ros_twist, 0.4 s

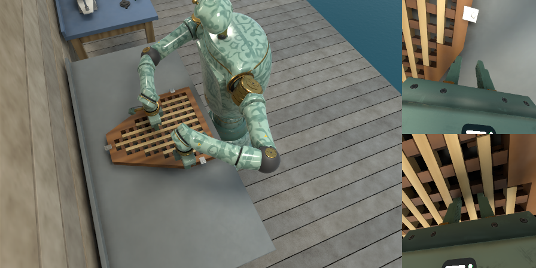R 467 108 30, 0 0 -100, 0 -100 0, 32. L 406 375 104, 0 0 -100, 0 100 0, 30. Base. Camera 526 813 1080, -20 -48 -86, -93 37 1

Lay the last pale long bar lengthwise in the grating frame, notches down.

right_twist: {linear: {x: -0.002, y: -0.003, z: 0.069}, angular: {x: 0.00, y: 0.00, z: 0.00}}
right_gripper: {position: 0.032}
left_twist: {linear: {x: 0.000, y: 0.000, z: 0.000}, angular: {x: 0.00, y: 0.00, z: 0.00}}
left_gripper: {position: 0.030}
cmd_vel: {linear: {x: 0.000, y: 0.000}, angular: {z: 0.000}}
